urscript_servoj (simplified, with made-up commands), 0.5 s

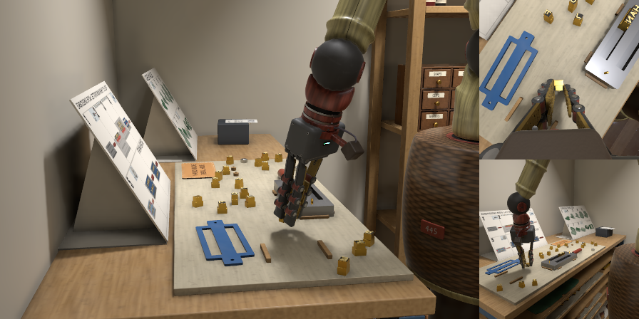R joints -8 21 25 105 -37 33 117, 559 -20 897, 7 -32 -94, -98 -22 0, 19. Torso joints 240. Base. Camera 1088 714 1197, -48 -85 -22, -87 50 -1
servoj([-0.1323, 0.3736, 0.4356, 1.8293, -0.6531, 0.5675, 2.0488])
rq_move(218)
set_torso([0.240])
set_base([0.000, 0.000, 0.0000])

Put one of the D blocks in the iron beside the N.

servoj([0.1374, 0.4194, 0.3047, 1.8141, 0.2158, 0.6580, 1.0430])
rq_move(229)
set_base([0.000, 0.000, 0.0001])
